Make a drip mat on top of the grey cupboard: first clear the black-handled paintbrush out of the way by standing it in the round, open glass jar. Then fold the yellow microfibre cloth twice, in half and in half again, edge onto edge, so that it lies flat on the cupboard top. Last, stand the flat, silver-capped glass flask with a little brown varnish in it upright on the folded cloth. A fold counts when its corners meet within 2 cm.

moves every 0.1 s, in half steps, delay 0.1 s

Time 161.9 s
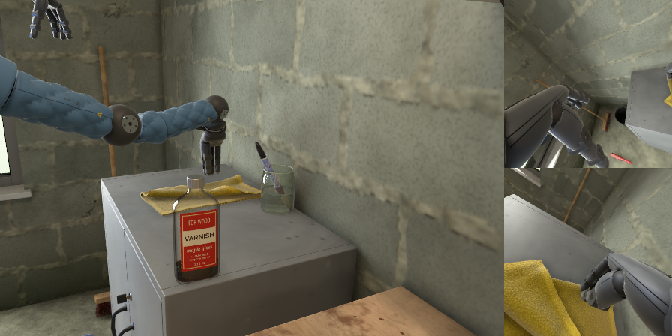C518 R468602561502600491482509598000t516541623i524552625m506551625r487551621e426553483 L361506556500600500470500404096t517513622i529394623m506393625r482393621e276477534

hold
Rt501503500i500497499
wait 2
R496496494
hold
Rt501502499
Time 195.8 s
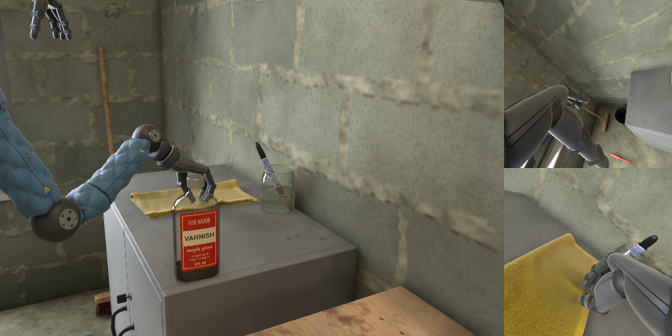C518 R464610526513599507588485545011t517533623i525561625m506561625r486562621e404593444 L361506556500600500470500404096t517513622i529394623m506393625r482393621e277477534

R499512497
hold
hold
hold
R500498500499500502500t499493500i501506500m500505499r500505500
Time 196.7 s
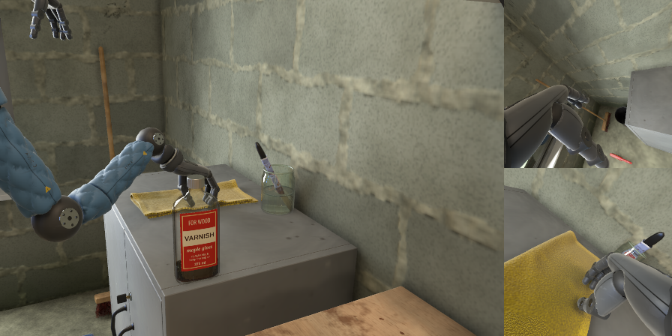C518 R465613526512599506589487545026t517526623i525568625m506568624r486568621e405593445 L361506556500600500470500404096t517513622i529394623m506393625r482393621e277477534

R502500501t501468495i502518500m500518500r499516501
R502500501499500502500t501469494i502516500m500518500r498519500
R504498501499500502500t501474492i502517499m500518500r498518499
R504498501499500502500t501483493i501512499m500513500r499516499
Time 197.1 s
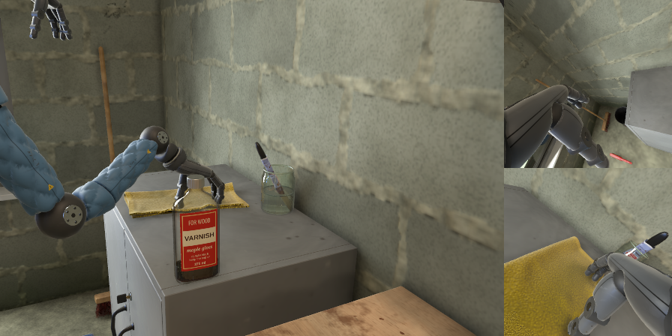C518 R466613527509600504589490545091t517486620i528594625m506594625r484591622e406592447 L361506556500600500470500405096t517513622i529394623m506393625r482393621e277477534

R504498501i501507499
R504496501500500500500t499506503
R504494501t499515508
R504496501499500502500t499516508
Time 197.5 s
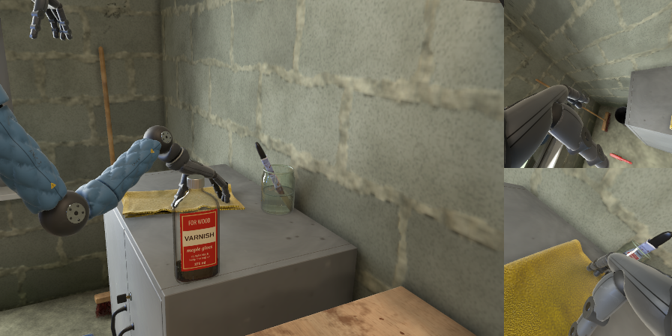C518 R467613527507600504589492545096t518471614i529606624m506606625r482606621e407591448 L361506556500600500470500404096t517513622i529394623m506393625r482393621e277477534

R504496501
R504496501t500508503
R504498501t500506502
R504498501500500500500t500505502
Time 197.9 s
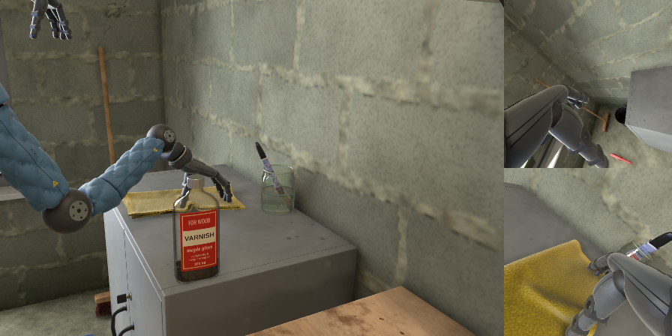C518 R468613528506600503589493545096t517484621i529606623m506607625r482607621e408591449 L361506556500600500470500404096t517513622i529394623m506393625r482393621e277477534

R504498501
R504498501
R503498503500500500500
R503498503
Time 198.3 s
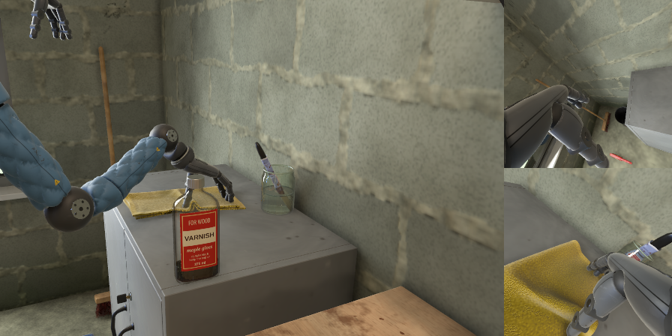C518 R470613529506600503589494545096t517488622i529606623m506607625r482607621e409590450 L361506556500600500470500404096t517513622i529394623m506393625r482393621e277477534

R502498501
R502498501500500500500t500502501
R504496501
R504496501
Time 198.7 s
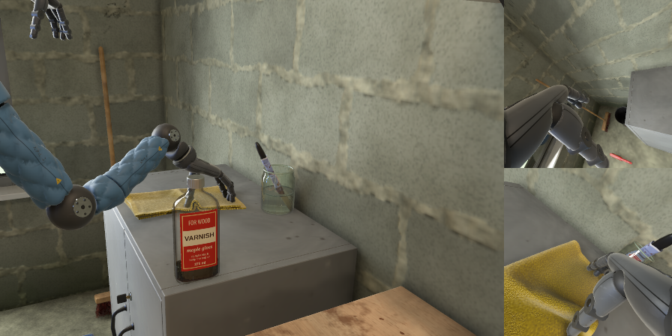C518 R471613529505600503589494545096t517488622i529606623m506607625r482607621e410589451 L361506556500600500470500404096t517513622i529394623m506393625r482393621e277477534

R504498501
R504498501t500501500
R504498501500500500500
R504498501t500501500
